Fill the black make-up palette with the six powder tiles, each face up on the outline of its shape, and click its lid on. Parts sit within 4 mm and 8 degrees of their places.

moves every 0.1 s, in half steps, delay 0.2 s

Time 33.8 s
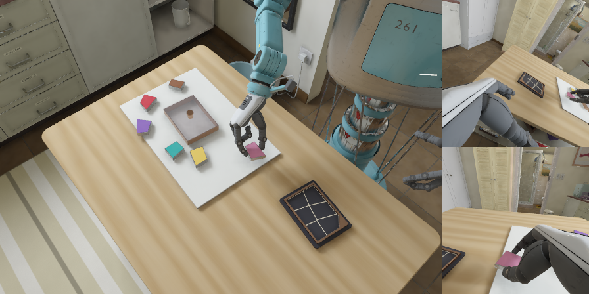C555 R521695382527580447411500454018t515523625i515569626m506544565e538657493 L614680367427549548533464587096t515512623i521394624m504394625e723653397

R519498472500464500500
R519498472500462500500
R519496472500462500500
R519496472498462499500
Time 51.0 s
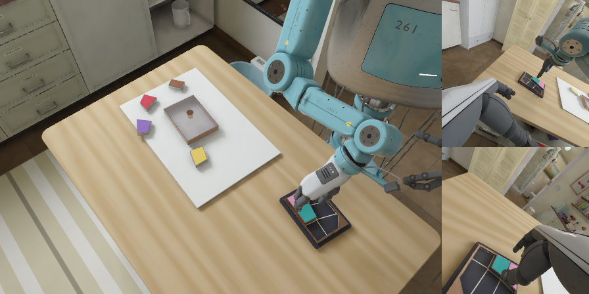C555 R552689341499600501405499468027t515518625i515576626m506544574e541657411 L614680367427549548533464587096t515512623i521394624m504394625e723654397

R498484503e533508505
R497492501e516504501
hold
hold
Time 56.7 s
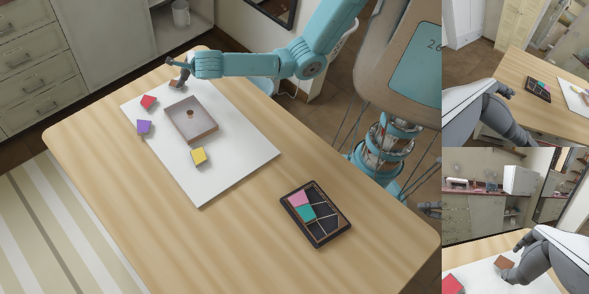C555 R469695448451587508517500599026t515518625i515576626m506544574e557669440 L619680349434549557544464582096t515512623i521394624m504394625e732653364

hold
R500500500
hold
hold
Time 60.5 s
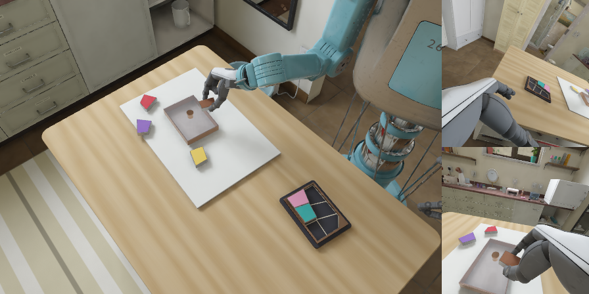C555 R493686414455586478455499589015t515524624i515565626m507544564e577673447 L619680349434549557544464582096t515512623i521394624m504394625e732653364

R541498442500460500500e461486552
R542498440501462498500e466488539
R542500440499462497500e481492522
R540500441498460499500
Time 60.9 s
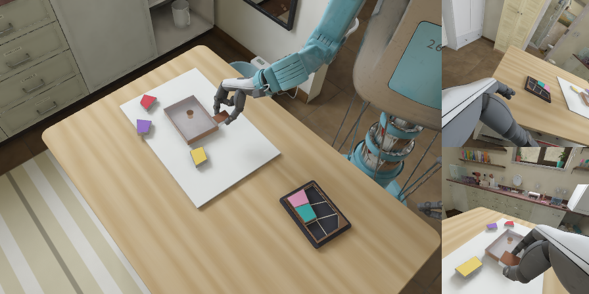C555 R503685400464586465429499570015t515524624i515565626m507544564e571670459 L619680349434549557544464582096t515512623i521394624m504394625e732653364

R540500441500460500500
R542500440500462500500
R542502440500462500500e502502496
R541502442498460499500
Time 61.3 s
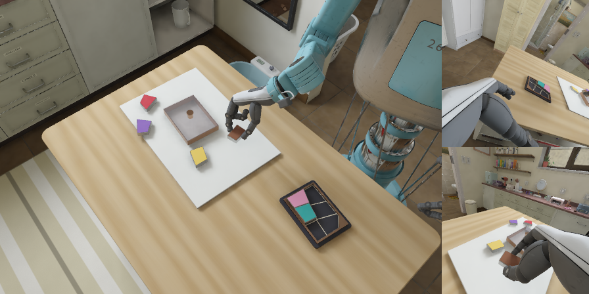C555 R511685389475587457414500550015t515524624i515565626m507544564e569670461 L619680349434549557544464582096t515512623i521394624m504394625e732653364

R543502443498460499500
R543502443500460500500
R543504443500462500500
R544504446498462499500e475498492
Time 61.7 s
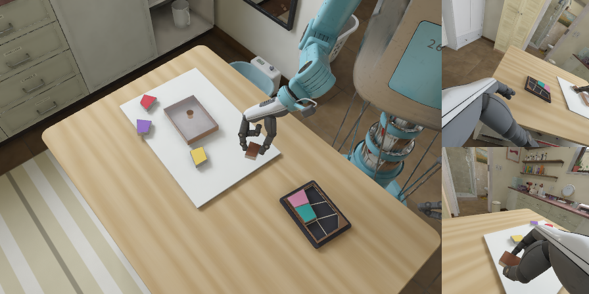C555 R521686376488587452403500524015t515524624i515565626m507544564e569670460 L619680349434549557544464582096t515512623i521394624m504394625e732653364

R544504446498460499500e471496490
R543504443500460500500e472496484
R541506442500462500500e473496478
R541506442498462499500
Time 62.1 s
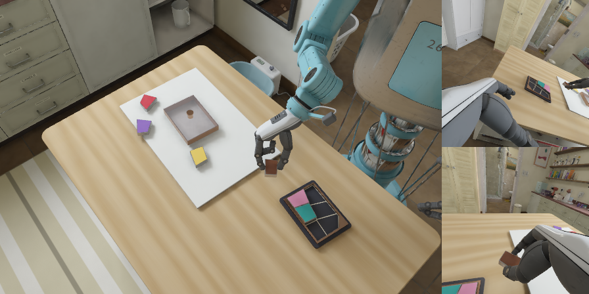C555 R531686364502587450400500495015t515524624i515565626m507544564e564670458 L619680349434549557544464582096t515512623i521394624m504394625e732654364

R541508442498460499500
R542508440500460500500
R546510438501462498500
R548514434499464497500
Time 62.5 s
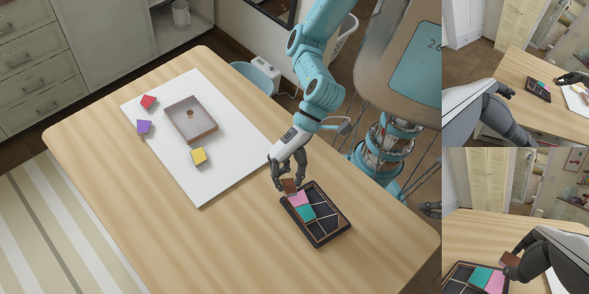C555 R541688351516587453406499467015t515524624i515565626m507544564e558669453 L619680349434549557544464582096t515512623i521394624m504394625e732653364

R547518436498472499500
R544522441500480500500
R532524458500490500500
R518526477
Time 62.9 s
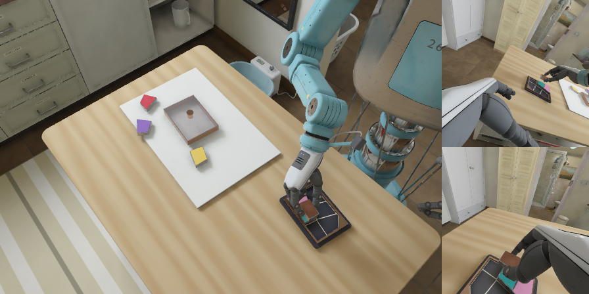C555 R551691338528587459417500445015t515524624i515565626m507544564e555669443 L619680349434549557544464582096t515512623i521394624m504394625e732653364

R506518492
R501510498
hold
R500502500
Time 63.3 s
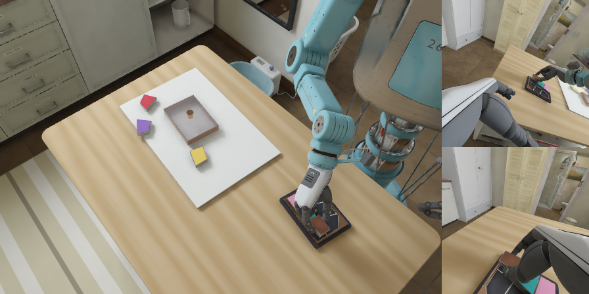C555 R556696332529587460419500441015t515524624i515565626m507544564e558669438 L619680349434549557544464582096t515512623i521394624m504394625e732653364

Re490498502
hold
hold
R500500500500498500500
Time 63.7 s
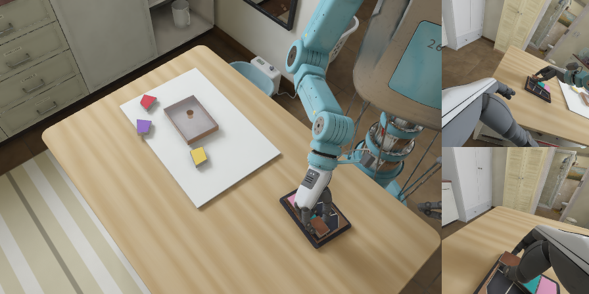C555 R556697332530587460419500441015t515524624i515565626m507544564e557669438 L619680349434549557544464582096t515512623i521394624m504394625e732653364

hold
hold
R499500502
R500504504500504500500
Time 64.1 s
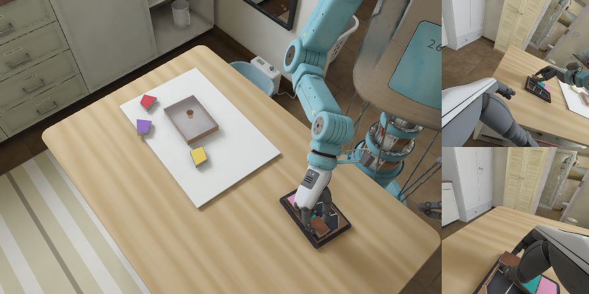C555 R556697332530587460420500440015t515524624i515565626m507544564e556669438 L619680349434549557544464582096t515512623i521394624m504394625e732653364

R502506505499508502500
R503508504
R502510501500502500500
R500512500
